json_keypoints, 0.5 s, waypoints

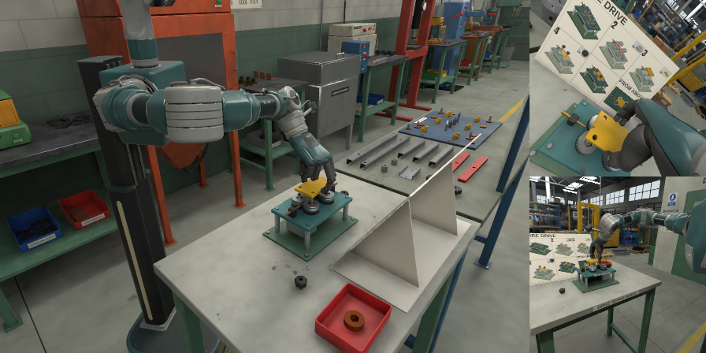R 545 -97 149, -1 1 -100, 84 -54 -2, 53, tips 15 11 125, 23 79 125, 6 79 125, -10 43 56, -22 42 51. Base. Camera 585 -860 566, -20 86 -46, 98 21 -3
{"arm": {"points": [546.9, -97.8, 269.0, 514.4, -77.4, 149.6, 576.0, -116.6, 148.5], "thumb": [15.2, 11.0, 124.5], "index": [23.5, 79.1, 125.1], "middle": [6.2, 78.9, 125.3], "ring": [-9.9, 42.8, 55.6], "little": [-21.6, 41.7, 50.7]}, "base": [0.0, 0.0, 0.000]}

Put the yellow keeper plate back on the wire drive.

{"arm": {"points": [545.4, -98.5, 261.4, 518.9, -83.0, 141.8, 568.4, -113.8, 141.0], "thumb": [16.0, 26.9, 123.1], "index": [22.8, 71.5, 124.3], "middle": [6.1, 71.1, 123.8], "ring": [-10.0, 43.1, 55.5], "little": [-21.1, 41.2, 51.5]}}
